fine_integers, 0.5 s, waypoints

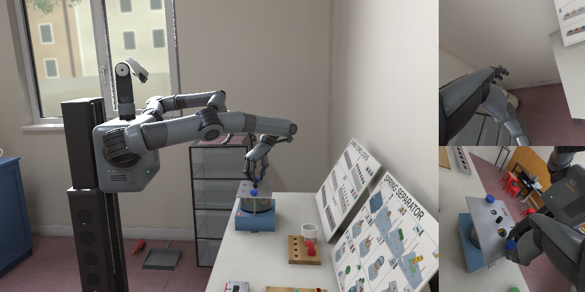R 530 33 147, -2 -2 -100, -84 -54 3, 18, tips 14 30 123, 25 63 124, 6 65 124, -13 40 64. L 462 386 213, 0 0 -100, -91 -40 0, 96, tips 17 32 109, 31 -126 110, 6 -127 111, -20 -126 107. Base. Camera 479 -1294 573, -7 97 -22, 100 6 -5
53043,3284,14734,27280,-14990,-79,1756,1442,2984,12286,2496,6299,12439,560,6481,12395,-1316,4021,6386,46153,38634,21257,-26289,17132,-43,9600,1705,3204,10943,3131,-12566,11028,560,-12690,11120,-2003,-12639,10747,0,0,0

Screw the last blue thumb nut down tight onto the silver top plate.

52914,3294,14816,25873,-17312,-119,236,2289,6270,10870,2398,4617,11842,560,4882,11697,-1321,4026,5888,46103,38595,21298,-26282,17129,-45,9600,1698,3236,10968,3101,-12544,11028,560,-12664,11154,-2027,-12639,10743,3,0,-4
